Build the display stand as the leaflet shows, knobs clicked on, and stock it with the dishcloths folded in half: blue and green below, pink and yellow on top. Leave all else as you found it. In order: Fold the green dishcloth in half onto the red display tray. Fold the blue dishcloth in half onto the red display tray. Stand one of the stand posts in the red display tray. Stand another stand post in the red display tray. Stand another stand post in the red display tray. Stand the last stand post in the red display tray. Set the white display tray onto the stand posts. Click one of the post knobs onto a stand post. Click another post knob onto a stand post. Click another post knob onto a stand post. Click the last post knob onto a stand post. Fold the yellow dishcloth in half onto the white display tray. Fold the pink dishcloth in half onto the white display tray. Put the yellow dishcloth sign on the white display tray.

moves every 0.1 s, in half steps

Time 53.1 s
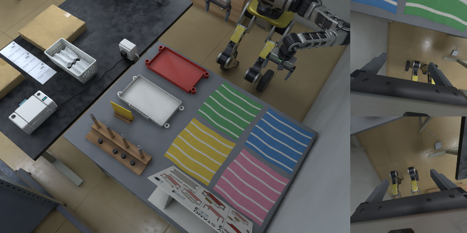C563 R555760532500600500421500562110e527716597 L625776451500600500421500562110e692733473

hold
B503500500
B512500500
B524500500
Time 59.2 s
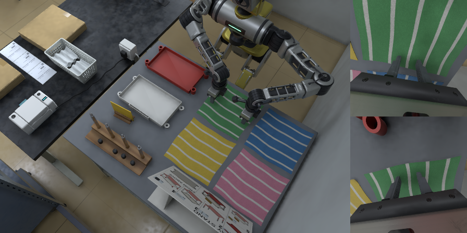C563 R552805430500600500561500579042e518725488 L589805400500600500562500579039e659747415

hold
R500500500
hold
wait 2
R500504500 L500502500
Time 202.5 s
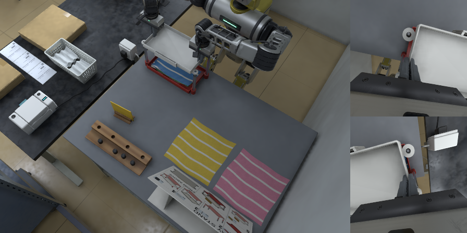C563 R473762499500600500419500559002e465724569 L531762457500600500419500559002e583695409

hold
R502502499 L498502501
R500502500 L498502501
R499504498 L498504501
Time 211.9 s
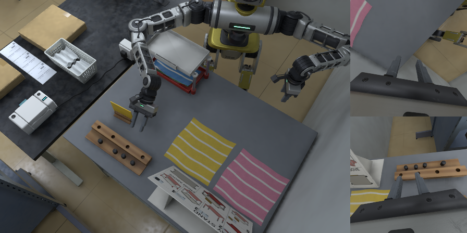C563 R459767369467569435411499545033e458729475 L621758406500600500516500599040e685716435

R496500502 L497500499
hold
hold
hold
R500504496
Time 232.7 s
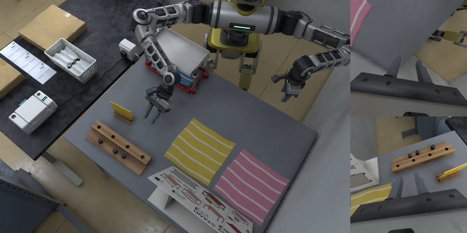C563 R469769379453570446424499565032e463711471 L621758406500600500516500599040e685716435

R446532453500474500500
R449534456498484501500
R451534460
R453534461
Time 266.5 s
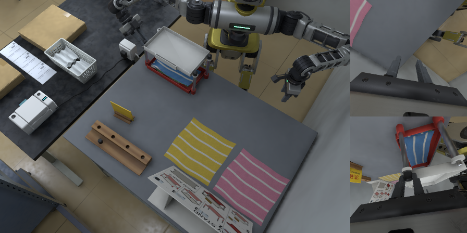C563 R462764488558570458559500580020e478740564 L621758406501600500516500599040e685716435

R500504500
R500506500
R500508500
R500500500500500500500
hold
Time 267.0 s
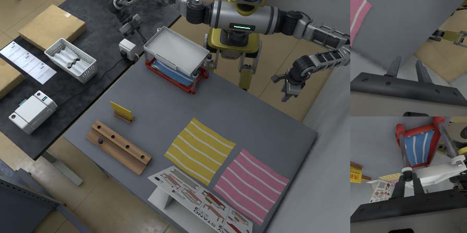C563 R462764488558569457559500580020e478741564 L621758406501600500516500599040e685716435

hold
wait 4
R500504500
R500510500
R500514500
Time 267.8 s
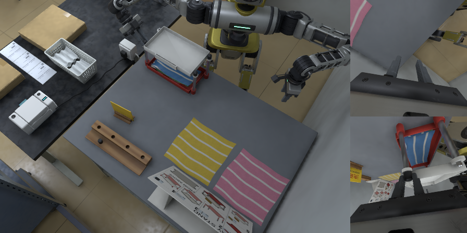C563 R463764488558569456559501581020e478741564 L621758406500600500516500599040e685716435

R500518500503500501500
hold
hold
hold
R500518500
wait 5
R498506501502500499500
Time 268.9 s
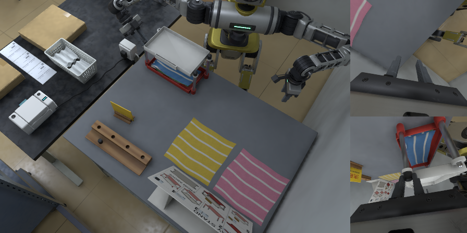C563 R463764488558568456559501581020e478741564 L621758406500600500516500599040e685716435

R498508501504500500500
R502506499
R503502501
R501500502
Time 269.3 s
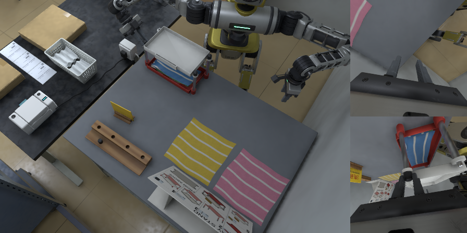C563 R462764488558569457559500580020e478740564 L621758406501600500516500599040e685716435

hold
R500500500
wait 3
R500502500
R500504500501500502511
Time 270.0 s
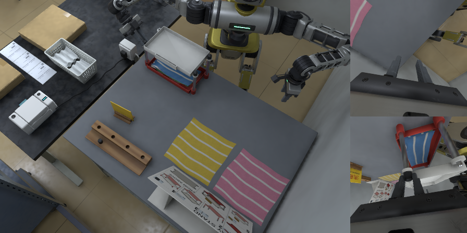C563 R462764488558569457559500581020e478740564 L621758406501600500516500599040e685716435

hold
hold
hold
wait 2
R497494503
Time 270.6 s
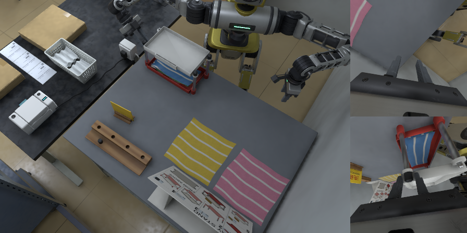C563 R462764488558570458559500581031e478740564 L621758406501600500516500599040e685716435

R493488505
R490478506
R484466509
R479456507e489470494
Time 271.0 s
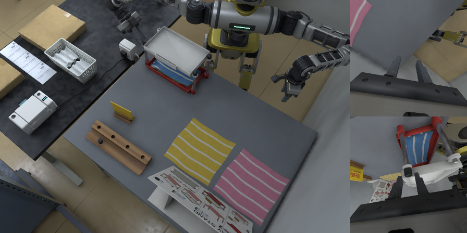C563 R460759489558570458559500580031e477739563 L621758406501600500516500599040e685716435

R478450500499502498500e485460491
R479454487499506498500
R477464477500512500500
R475480467500520500500
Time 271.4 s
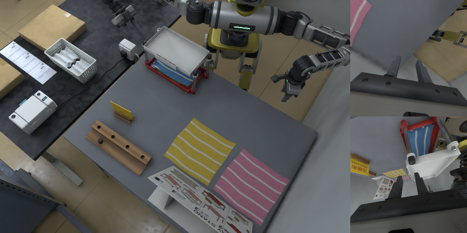C563 R455750487556569455563500578031e473732560 L621758406501600500516500599040e685716435

R476492458500528500500
R476500453500530500500
R474506452500530500500
R473510451498530501500
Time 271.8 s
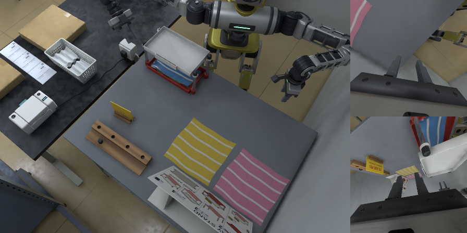C563 R449749477545570444579499562031e472731559 L621758406501600500516500599040e685716435

R476510452498530501500
R476508452500532500500
R474508452500532500500
R474508452500530500500e489500489
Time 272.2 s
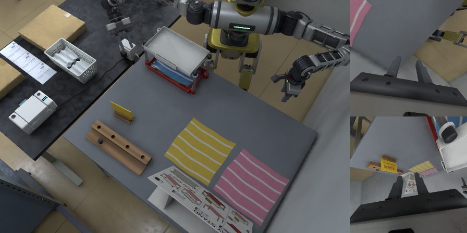C563 R444751466530569435591499541031e470729557 L621758406501600500516500599040e685716435

R474510452498530501500
R474512448498530501500
R476514443500530500500
R479518433500530500500
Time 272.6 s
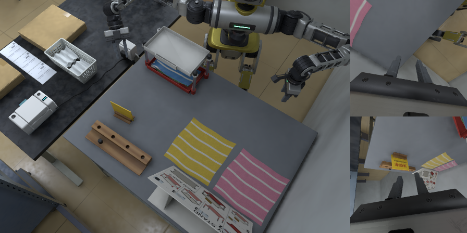C563 R438754454515569429598499520031e467728553 L621758406501600500516500599040e685715435

R480520426501530502500
R480524421501530502500
R480524420500530500500e470490448
R482524419498530501500e468502444
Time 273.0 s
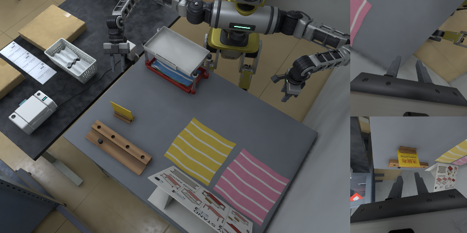C563 R433759437498570428600499497031e461724543 L621758406501600500516500599040e685716435

R482524419498530501500
R481522417498530501500
R482528419501530502500
R482526419501530502500
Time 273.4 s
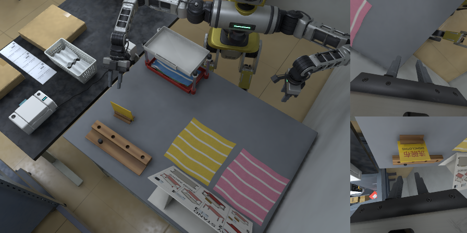C563 R430765419482569430597500475031e454726528 L621758406501600500516500599040e685715435

R480526420500530500500
R478524420500532500500
R479526422501532502500
R478530425501528502500
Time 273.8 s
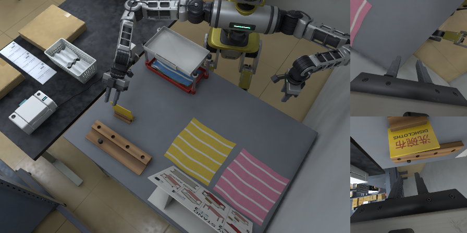C563 R425770401467569436589499453031e451732508 L621758406501600500516500599040e685715435

R475534428500524500500
R472542433500516500500
R472548438
R472550447
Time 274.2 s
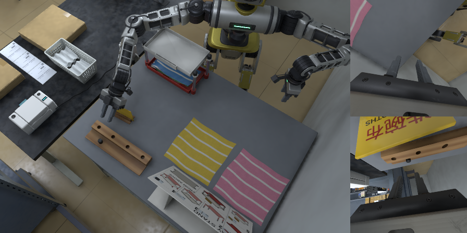C563 R420779385460569440583499444031e454739489 L621758406501600500516500599040e685715435

R470550454
R471548462
R475546467
R479540474
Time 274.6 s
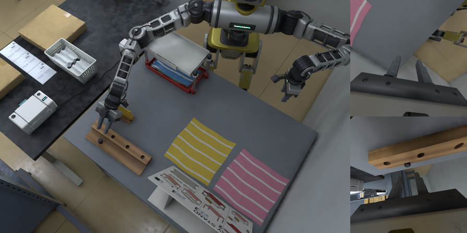C563 R415789377460569440583499444031e459744477 L621758406501600500516500599040e685715435

R483534481
R488524488
R494514492
R496506495
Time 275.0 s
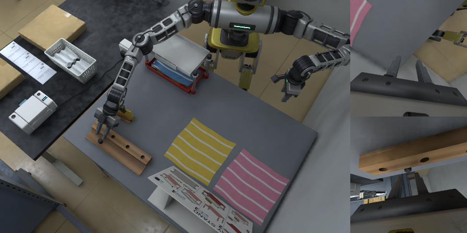C563 R412796373460569440583499444031e462746471 L621758406501600500516500599040e685715435

hold
hold
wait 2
R500502500
R499506498
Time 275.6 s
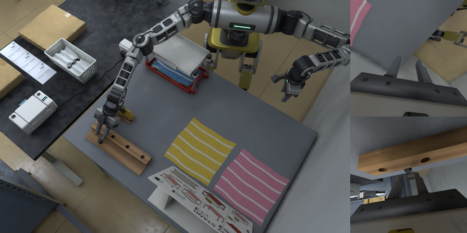C563 R411796372459569440582499443031e463747470 L621758406501600500516500599040e685715435

R498510496
R496510495501500502500
R496510495
R496510495
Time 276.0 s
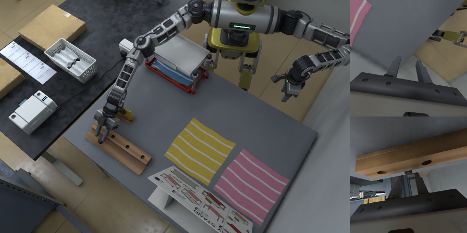C563 R411798371459569441582500443031e464748468 L621758406501600500516500599040e685715435

R498510496
R497510497
R496510495
R498508494
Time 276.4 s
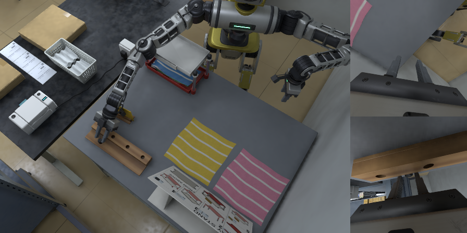C563 R410800371459569441582500443031e466749465 L621758406501600500516500599040e685715435

R498508494
R498508494
R496510495
R497508497
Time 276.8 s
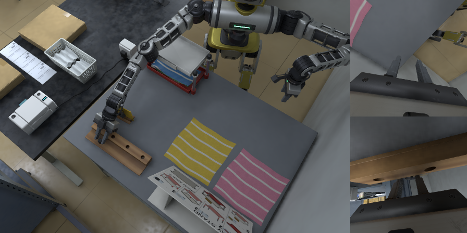C563 R409802369459569441582500443031e469749462 L621758406501600500516500599040e685715435

R499504498
R499502498
hold
R500500500
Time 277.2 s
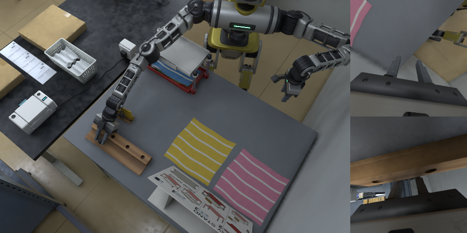C563 R409803369459569440583500444031e470750461 L621758406501600500516500599040e685715435

hold
R499500503500500500468
hold
hold
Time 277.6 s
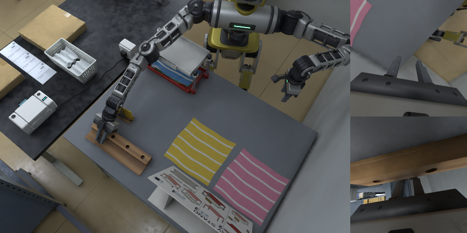C563 R409803369459569440582500443020e470750461 L621758406501600500516500599040e685715435

hold
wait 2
R502496499
R502488499
R502472504
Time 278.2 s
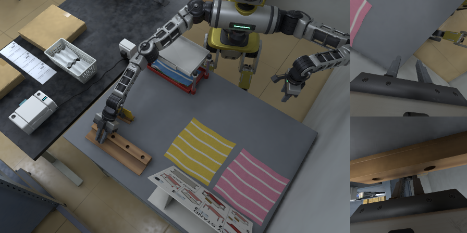C563 R410801369459569440583500444020e469749462 L621758406501600500516500599040e685715435

R503458507502502499500
R505446513
R511436517
R512430523
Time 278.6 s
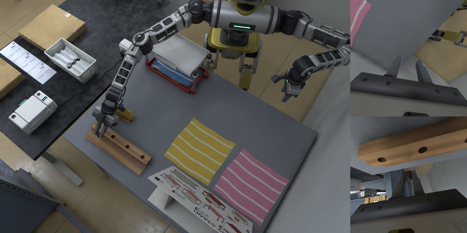C563 R411788372458570441582501443020e462744470 L621758406501600500516500599040e685715435

R513426525
R515426531
R516428534500498500500
R519436542500494500500
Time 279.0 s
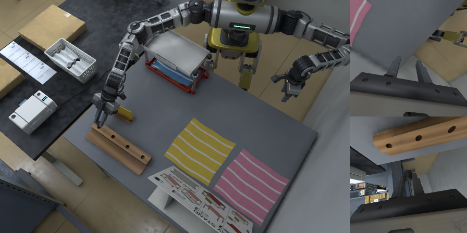C563 R415772380459569441583501444020e456738480 L621758406501600500516500599040e685715435

R524446548500488500500
R528456558499480498500
R531466565501474497500
R535474570502470499500
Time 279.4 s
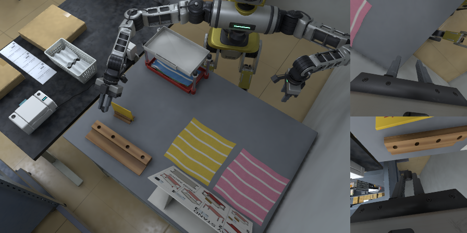C563 R421763393469570435590501457020e452734497 L621758406501600500516500599040e685715435

R536476572500470500500
R537476573499470498500
R537478573501470497500
R537478573502470499500e511484578
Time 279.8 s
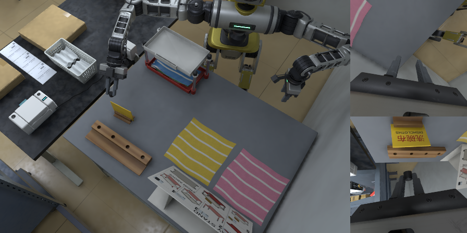C563 R430758410484570430598501478020e452729516 L621758406501600500516500599040e685715435

R538476575500470500500e512492577
R538476575499470498500e520490574
R536476576499470498500e522488569
R536478576500470500500e524496564
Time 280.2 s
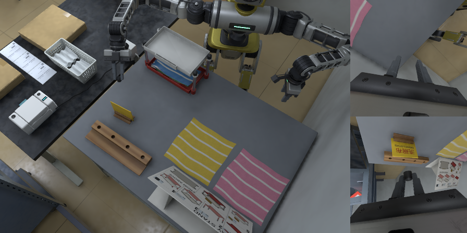C563 R438752427499570428600501500020e456727533 L621758406501600500516500599040e685716435

R538476575500470500500e526496557
R537478573500468500500e526502552
R536478572499468498500
R536482567499470498500
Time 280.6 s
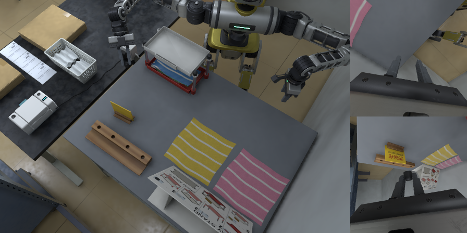C563 R445748441514570429598501520020e462727546 L621758406501600500516500599040e685716435

R538486560500470500500
R539492553500470500500
R537496547500470500500
R537500543499468498500
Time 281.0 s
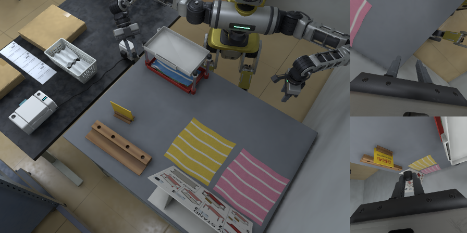C563 R455746455531570435590501544020e467729553 L621758406501600500516500599040e685716435

R540502540499468498500
R540502540500470500500e506512510
R539504542502470499500e508514510
R539504542502470499500
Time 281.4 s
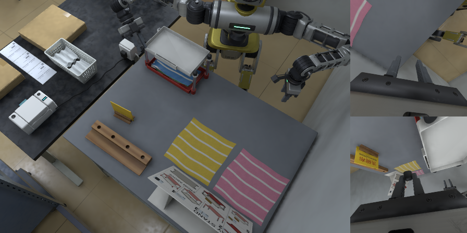C563 R464747464545570444577500564020e469732556 L621758406501600500516500599040e685716435

R538504540500470500500
R538502540500470500500
R539502542500470500500
R539504542500470500500
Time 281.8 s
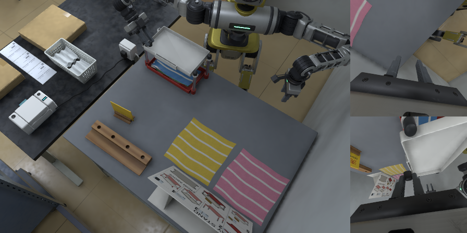C563 R473748474557570456561501579020e472733558 L621758406501600500516500599040e685716435

R539504542502470499500
R537502543502470499500
R537502541500470500500
R533504538500472500500
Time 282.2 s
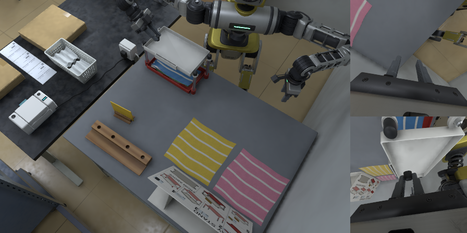C563 R481748483565570470541501591020e474734561 L621758406501600500516500599040e685716435

R529502533502478499500e507510506
R520502522502484499500
R512502512500490500500
R505500507
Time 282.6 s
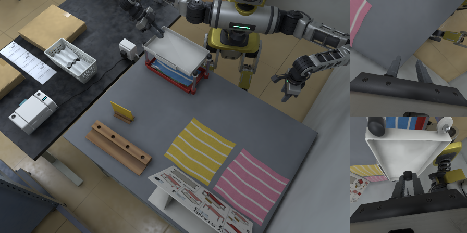C563 R485749487568570478531500595020e475736561 L621758406501600500516500599040e685715435

hold
hold
hold
B501500496
B503500483
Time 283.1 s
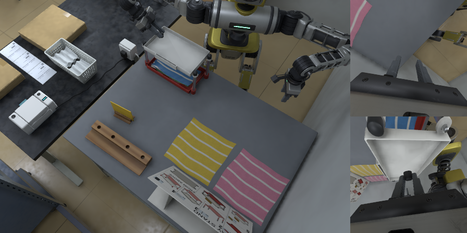C563 R485748488568570477531500595020e475736562 L620758405501600500516500599040e685715435

B505500466
L497500499 B508500451
R499500503 B510499441
B511499437
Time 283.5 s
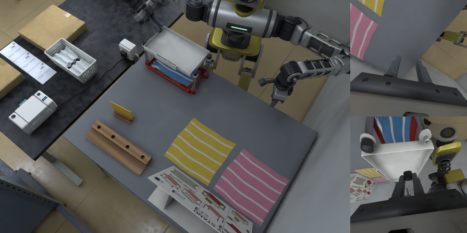C563 R482748498564570468544500590020e483736573 L604758398500600500530500596040e672715418

L498500501 B510499439
B509500445
B507500457
L502500499 B504500473
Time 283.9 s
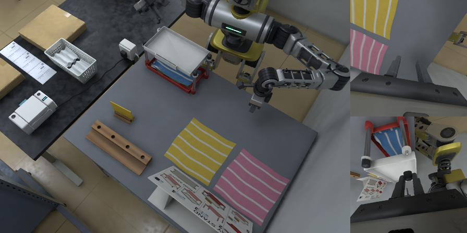C563 R480748512558570457559500581020e494736585 L584758392501600500545500589040e654715400

R501500497
L503500501
hold
hold
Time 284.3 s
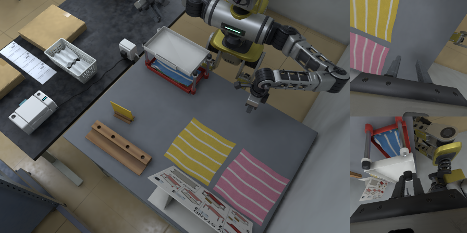C563 R481748513557570457560500580020e495736586 L582758392501600500547500588040e653715399

hold
R500502500
R500508500
R500514500
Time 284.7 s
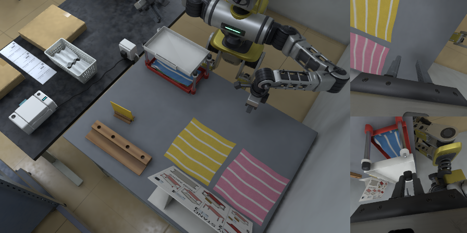C563 R481750513557570457560500580020e495736586 L582758392501600500547500588040e653715399

R500520500
R500524500500498500500
R501526502
R501526502
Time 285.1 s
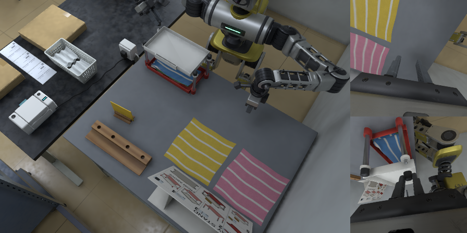C563 R481755513558570457559500580020e496737587 L582758392501600500547500588040e653715399

R500522500500500500500
R500514500
R500510500
hold
